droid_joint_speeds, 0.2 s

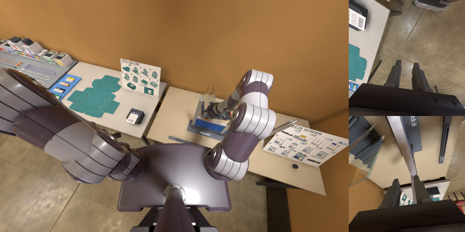R joints 23 40 39 89 -103 -29 18, 438 -232 1000, 24 41 -88, -90 43 -4, 34. L joints 54 -6 40 137 66 -6 -30, 172 383 1130, 3 22 -98, -100 -1 -4, 28. Torso joints 917. Base. Head 0 62. Camera 6 0 1774, 47 0 -88, 0 -100 0

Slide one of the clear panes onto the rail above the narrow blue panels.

[-0.13, -0.37, 0.46, -0.13, 1.04, 0.35, -0.40, 0.63, 0.00, 0.00, 0.00, 0.00, 0.00, 0.00, 0.00, 0.70, 0.000, 0.000, 0.000, 0.00, 0.00, 0.00]
